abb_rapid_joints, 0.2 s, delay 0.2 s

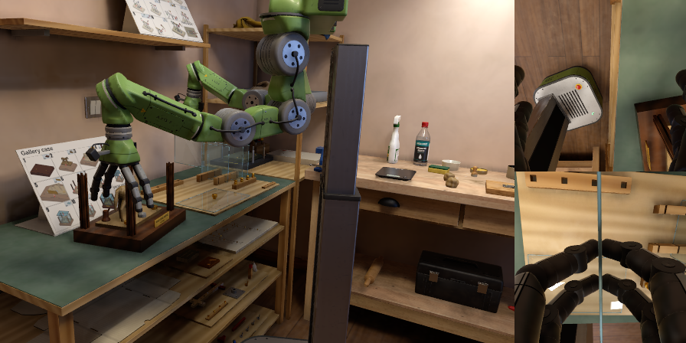R joints 22 -19 96 39 127 134 -145, 497 -378 1103, 15 -12 -98, -31 -95 7, 0, tips 18 -6 146, 18 7 146, -18 6 146, -18 -6 146. L joints 35 -9 77 45 120 148 -119, 439 449 1046, 0 0 -100, 92 -39 0, 126, tips 18 74 147, 18 -74 147, -18 -74 147, -18 74 147. Torso joints 823. Base. Camera 20 1378 1356, 10 -97 -23, -99 -11 4
T_ROB_R: MoveAbsJ [21.7,-19.2,96.5,39.0,127.1,133.8,-144.9], vmax, fine, tool0;
T_ROB_R: g_MoveTo 0.0;
T_ROB_R: Set_thumb [18.2,-6.0,145.9];
T_ROB_R: Set_index [18.4,6.7,145.6];
T_ROB_R: Set_middle [-18.4,6.2,146.4];
T_ROB_R: Set_ring [-18.4,-6.4,146.0];
T_ROB_L: MoveAbsJ [35.1,-9.2,77.4,44.6,119.5,148.3,-118.7], vmax, fine, tool0;
T_ROB_L: g_MoveTo 126.1;
T_ROB_L: Set_thumb [18.4,74.0,146.6];
T_ROB_L: Set_index [18.4,-74.1,146.5];
T_ROB_L: Set_middle [-18.4,-74.1,146.5];
T_ROB_L: Set_ring [-18.4,74.1,146.5];
Set_torso [822.6];
Set_base [0.0,0.0,0.0];

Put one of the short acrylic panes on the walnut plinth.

T_ROB_R: MoveAbsJ [8.1,-11.7,95.5,36.6,120.8,138.3,-139.9], vmax, fine, tool0;
T_ROB_R: Set_thumb [18.1,15.2,133.6];
T_ROB_R: Set_index [18.4,-21.9,126.9];
T_ROB_R: Set_middle [-18.4,-25.6,126.6];
T_ROB_R: Set_ring [-18.4,23.7,126.4];
T_ROB_L: MoveAbsJ [35.1,-9.3,77.4,44.6,119.6,148.3,-118.8], vmax, fine, tool0;
